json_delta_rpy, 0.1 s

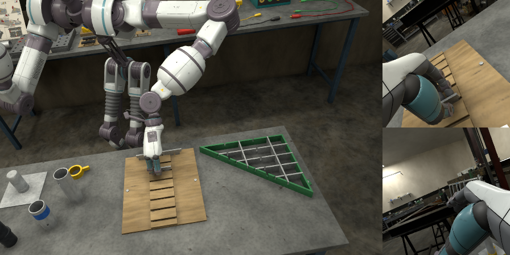R 659 30 487, 39 83 -41, 90 -24 38, 119, tips 21 -14 152, 30 130 154, 6 130 155. L 540 562 33, 7 3 -100, -87 -49 -7, 12, tips 22 -42 153, 34 -74 154, 9 -75 155. Base. Camera 1122 1021 890, -66 -32 -68, -37 93 -8

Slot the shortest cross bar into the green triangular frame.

{"left": {"thumb": {"thumb_x": -0.1, "thumb_y": -1.0, "thumb_z": 0.0}, "middle": {"middle_x": 0.0, "middle_y": 2.0, "middle_z": 0.0}}}
